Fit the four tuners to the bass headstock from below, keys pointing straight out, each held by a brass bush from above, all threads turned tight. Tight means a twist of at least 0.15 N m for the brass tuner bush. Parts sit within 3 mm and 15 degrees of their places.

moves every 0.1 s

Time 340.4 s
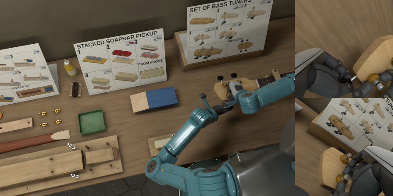C569 R595780363500600502507498600007t518531606i518562608m506544565e662730359 L596785351592507538509400496000t516461624i525445625m506446625e512778277

R500501500500500500500t500498500i500502500
Rt500497500i500502500
Rt499496501i499504500
Rt500495501i499504500
Rt499497500i499504500m500499503
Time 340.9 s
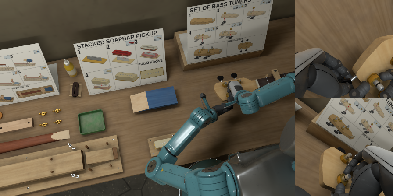C569 R595780363500600502507498600013t518527607i517566608m506544565e662729359 L596785351592507538509400496000t516461624i525445625m506446625e512778277

R500499500500491500500t500499500i500502500
R500499501500476500500
R500499502500462500500t500501500m500500503e537486503
R500499501500453501500m500500504
R498500501500448500500i500501500
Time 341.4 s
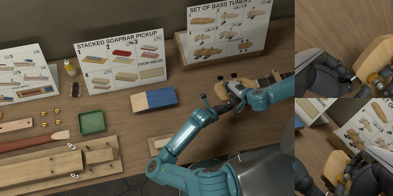C569 R595780363499600502459498591014t518526607i517568608m506543570e676725360 L596785351592507538509400496000t516461624i525445625m506446625e512778277

R498500501500446500500m500500503e542487495
R499499501499449501500
R500499500499455501500m500500502e519480497
R499500501499460501500
R499499502500462501500
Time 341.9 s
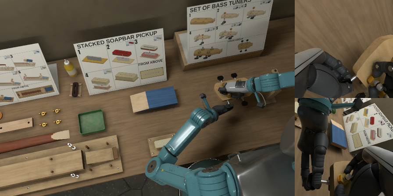C569 R594780363499600500404499527014t518526606i517568608m506543573e689717358 L596785351592507538509400496000t516461624i524445625m506446625e512778277

R499499502500464501500
R498499501500464501500
R498500500500460500500e485529502
R499500499500454500500
R500500498499450501500
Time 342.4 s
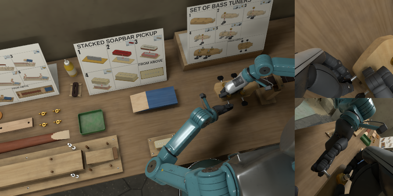C569 R594780364499600499410499457014t518526606i517568608m506543574e683725359 L596785351592507538509400496000t516461624i524445625m506446625e512778277

R499499498500448501500
R498500498500447500500
R499501499501447499500t500501500i500499500e442497498
R499502499501451499500t500505500i500495500
R500502499501458499500
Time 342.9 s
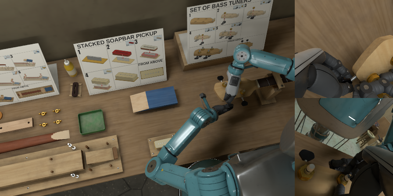C569 R593780363499600497481497402012t518527606i517567608m506543574e657727358 L596785351592507538509400496000t516461624i525445625m506446625e512778277

R501502499501473499500i501495500
R500501500501490499500t499497500i501495500
R499502501501507499500t498498499i500499499
R499502501501520499500t498504497i501494497m500500499e520500505
R500502503501534499500t499512495i502490494m500500497
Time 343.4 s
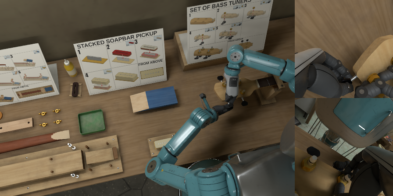C569 R593780362499600497491497400009t518528606i518562608m506543574e654727358 L596785351592507538509400496000t516461624i525445625m506446625e512778277

R501501503501546499500t501516493i503486492
R502501502500552499500m500500497e556501503
R502501501500554500500t502516493i502484492m500500497
R502501501500553500500m500500497
R502501501500550500500t502516492m500500497e541487496
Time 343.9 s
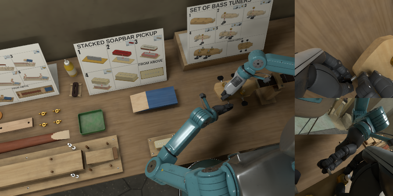C569 R593780363499600499416499446009t518529607i518563608m506543569e680727359 L596785351592507538509400496000t516461624i525445625m506446625e512778277

R502502501500546500500
R501502500500542501500m500500497
R501502499500538501500e514492497
R502502498500539500500e508509497
R502502499500542500500m500501498
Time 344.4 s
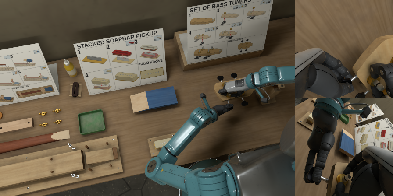C569 R594780363499600500402499519008t518530607i518563608m506543565e690722358 L596785351592507538509400496000t516461624i525445625m506446625e512778277

R501502499500545500500
R500502499501549500500
R500502499501553500500m500501499
R500502499501555500500
R500502499501553500500
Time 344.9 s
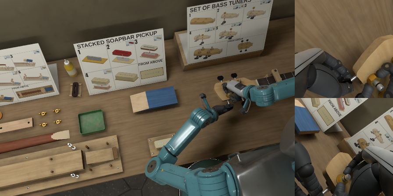C569 R594780363499600501454499589009t519530607i518563608m506545563e678730359 L596785351592507538509400496000t516461624i525445625m506446625e512778277

R500502499501548500500e454510499
R500502499501539500500t501512495i502489495e461497500
R500501500501522499500t500503499i500496499e476490501
R500500500501508499500t500499500i500501500
Rt500498500
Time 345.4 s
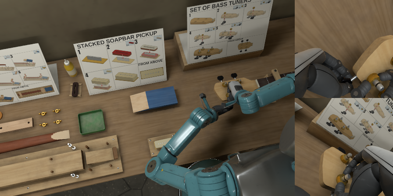C569 R595780363500600502507498600010t518529607i518563608m506545563e662730359 L596785351592507538509400496000t516461624i524445625m506446625e512778277

Rt500497500i500503500
Rt500497500i500503500
Rt500496500i499504500
R500500500500496500500i499504500e503495501
R500499501500483500500e514491502
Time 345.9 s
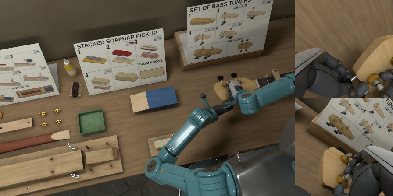C569 R595780363500600502505498600016t519525607i517567608m506545563e663729359 L596785351592507538509400496000t516461624i524445625m506446625e512778277

R500499501500469500500
R500499501500458501500t500501500m500499503e542487502
R498500501499450501500t499502500m500499504
R498501502499447500500m500499504
R499499500500448501500i500499500m500499505e537488494
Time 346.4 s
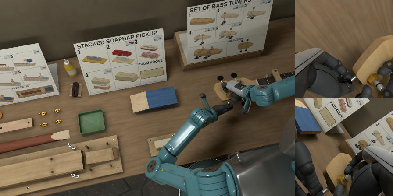C569 R594780363500600501435499576016t518526607i517568608m506544567e682724359 L595785351592507538509400496000t516461624i524445625m506446625e512778277

R500499500500453501500
R499500500499457501500m500500504e512478498
R498500501499460501500m500500503
R499499502500463501500m500500503
R499499501500465501500
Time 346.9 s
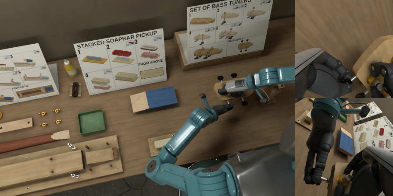C569 R594780363499600500400499508014t518526607i517567608m506543572e688715358 L596785351592507538509400496000t516461624i524445625m506446625e512778277

R498499501500462500500e489526502
R498500500500457500500m500500501
R499501499499452500500
R499499499500449501500
R499500498500447501500
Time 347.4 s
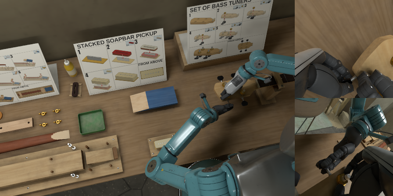C569 R593780363499600499425498434014t518526607i517568608m506543574e676727359 L596785351592507538509400496000t516461624i524445625m506446625e512778277

R499501498500447500500
R499501498501450499500t500505500i501495500e446497496
R500502499501456499500
R500502500501466499500i501495500
R500502500t500498500i501495500
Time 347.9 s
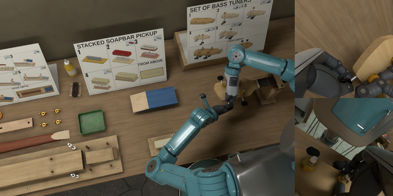C569 R593780362499600497497497400009t519530607i518564608m506543574e652727357 L596785351592507538509400496000t516461624i524445625m506446625e512778277

R500502500501501499500t498499499i500498499
R500502501501516499500t498506497i501493496m500500498e516499504
R500502503501528499500t499513494i502488493m500500497
R501502503501541499500t501515493i503486492m500500497
R501502502500550500500t501516492i503484491m500500497e553503504
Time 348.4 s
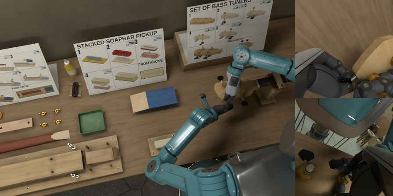C569 R593780363500600498464498407009t518529607i519563608m506543571e662728359 L596785351592507538509400496000t516461624i525445625m506446625e512778277

R502502501500553500500m500500497
R502502501500552500500m500500497
R502502501500549500500t502516492m500500497e543491496
R501502501500546500500
R501502500500543500500t503516492m500500497
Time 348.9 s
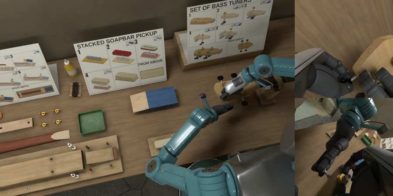C569 R593780364499600500404499471008t516530607i521563608m506543567e685724358 L596785351592507538509400496000t516461624i525445625m506446625e512778277

R502502500500540500500
R502503499500538501500e510495498
R502503499500539501500m500501498
R501503499500541500500
R501503499500544500500
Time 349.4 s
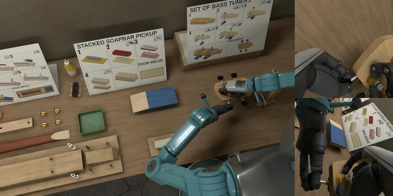C569 R594780363499600500409499542009t516530607i521563608m506544564e689722358 L596785351592507538509400496000t516461624i524445625m506446625e512778277

R500503499500549500500
R500503499501552500500
R500503499501554499500t504516492m500501499e455514504
R500503499501551499500
R500503499501545499500e455504499
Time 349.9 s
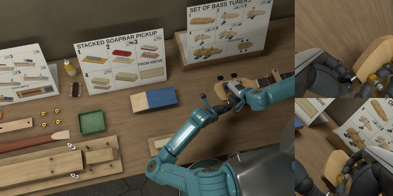C569 R594780363499600501478499598009t517530607i521563608m506545563e671729359 L596785351592507538509400496000t516461624i525445625m506446625e512778277

R500502499501532499500t502508497i499491496e466497499
R500502501500516499500t499500500i500499500m500499501
R500501501t499499500i500501500
R500501500501501500500t500498500i501502500
Rt499497500i500503500
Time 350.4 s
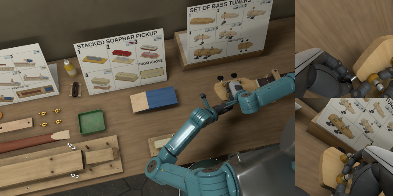C569 R595780363500600502507498600010t517529607i521563608m506544563e662729359 L596785351592507538509400496000t516461624i524445625m506446625e512778277

Rt499496501i500504500
Rt499496500i500504500
R500500501500492500500t500496500
R500500501500477500500e522490503
R500499501500462500500t500499500
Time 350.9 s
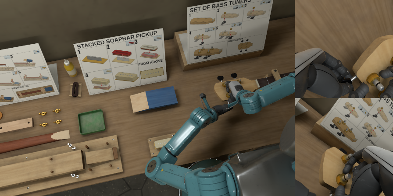C569 R595780363500600502493498600016t516524607i520567608m506544563e666727359 L596785351592507538509400496000t516461624i524445625m506446625e512778277

R497500501500452500500t500501501i501501501
R497501502499447500500t500502500i501502501e546488497
R499500501499445500500i499501500m500500504 Lt500487495i497510496m500506497
R501500501500448501500
R500500501500455501500e519479497
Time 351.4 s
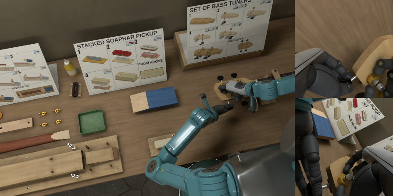C569 R594780363499600501416499555016t516526607i520568608m506544566e687721358 L596785351592507538509400496000t516461624i524445625m507446625e512778277

R499500501499460501500i499500500m500500501
R499500501499462501500
R499499502500464501500i499500501
R499499501500465501500t501500500e495515501
R498500500500462501500m500499501e489534501
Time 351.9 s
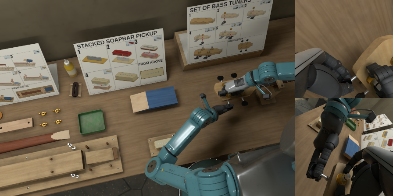C569 R594780364499600500401499490015t516526607i519568608m506544567e687717358 L596785351592507538509400496000t516461624i524445625m507446625e512778277

R499500499500456500500i499499500m500499504
R499500499500451500500i499499499m500500505
R498500499500448501500m500500504
R499500499500446501500m500500503
R500500499501445500500m500500502
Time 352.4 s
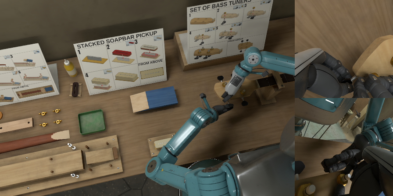C569 R593780363498600498445497416014t517526606i518567608m506543573e669728359 L596785351592507538509400496000t516461624i524446625m507446625e512778277

R499501499501448499500t500505500i500495500m500500502
R499502499501455499500e451493492
R500502499501468499500i500495500
Rt498498500i500495500
R499503501501502499500t497502498i501495498m500500499
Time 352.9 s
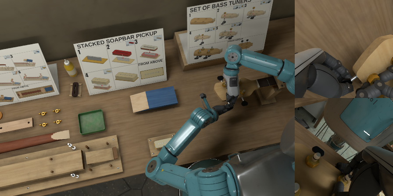C569 R594780362499600497508497400009t521529607i518563608m506543574e649727357 L596785351592507538509400496000t515461624i524445625m507446625e512778277

R498503501501516499500t497509496i502491495m500500497
R499503502501529499500t499515493i503486491
R500502503501541499500m500500497e542502507
R501502502501549499500t501516493i503484492m500500497 Li498509497
R501502502500552499500m500500497
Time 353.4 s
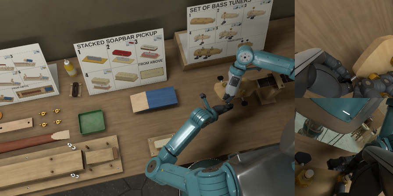C569 R593780363499600499453498412008t519530607i519563608m506543570e666728359 L596785351592507538509400496000t515461624i524445625m507446625e512778277

R502503502500552500500m500500497e552497499
R502503502500552500500
R502503501500550500500t502516492i497485491m500500497
R502503500500545500500
R502503500500540501500m500500497
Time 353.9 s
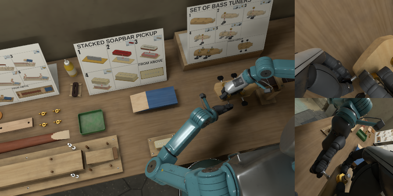C569 R593780364499600500402499481007t518530607i523562608m506543566e687723358 L596785351592507538509400496000t516461624i524445625m507446625e512778277

R502503499500539501500e514504496
R502504498500540500500e508527494
R501503499500541500500m500501498e501533495
R501503499500541501500
R500503500501535501500t502510495i498488493m500501499
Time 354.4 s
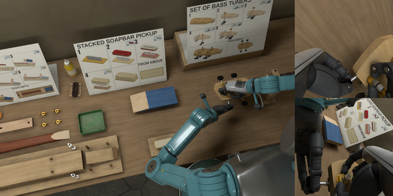C569 R594780363499600500414499551008t518530607i523562608m506544563e689731356 L596785351592507538509400496000t515461624i524445625m507446625e512778277

R500502500501521501500t500503499i499497499m500499501
R499501499t500499500i501501500
Rt500498500i501501500
Rt500497500i501502500
Rt500496501i501503500
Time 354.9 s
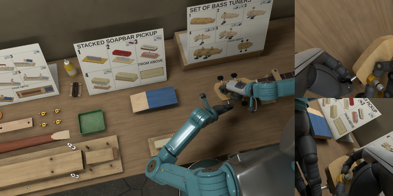C569 R594780364499600501425498566009t518529606i523563608m506543564e686733357 L596785351592507538509400496000t516461624i524445625m507446625e512778277

Rt499495501i500506500m500500501
Ri500506501
R500500500500495500500t499496501m500500501
R500500500501482501500t500496501
R500500500501469502500i500501500
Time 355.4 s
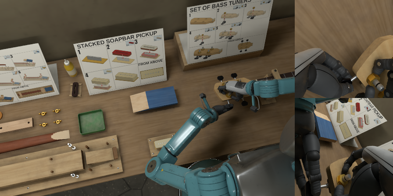C569 R594780363498600501414498552017t518524607i523569608m506543565e688732356 L596785351592507538509400496000t516461624i524445625m507446625e512778277

R500501499501462502500t499499500i496499500m500500509e513482500
R500501500501460502500t499504499i495496498m500500508
R500500502501461503500t499508498i496492497m500501504
R499500502500461503500t500512496i499490495m500500497
R498500501500460503500t500499501i499502501m500500502
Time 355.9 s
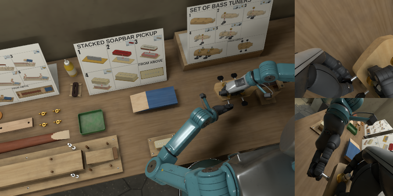C569 R594780364495600499402495483007t517531604i518563606m506543570e690727357 L596785351592507538509400496000t515461624i524445625m507446625e512778277

R498499500499456503500i499505502m500500502
R499500499499451503500t500494502i499507502
R499500498498448503500i500503501m500501502
R499501498498448502500t499500501i500498500
R499503499498453501500t500504501i501495500
